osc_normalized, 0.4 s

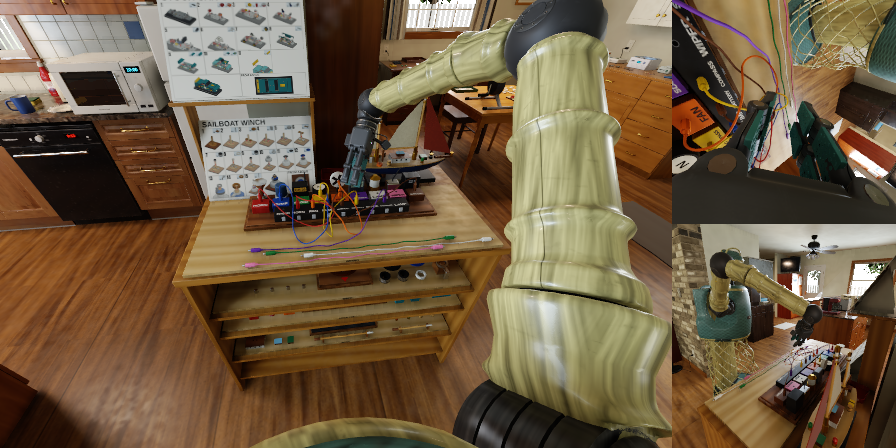R 739 -446 192, -36 50 -79, -47 63 62, 30. Base. Head -29 39. Camera 125 -43 620, 67 -38 -64, -49 -87 0

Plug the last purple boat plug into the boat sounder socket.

[-0.035, 0.360, -0.042, -0.016, 0.238, -0.370, 0.36, 0.000, 0.000, 0.000, 0.000, 0.000]
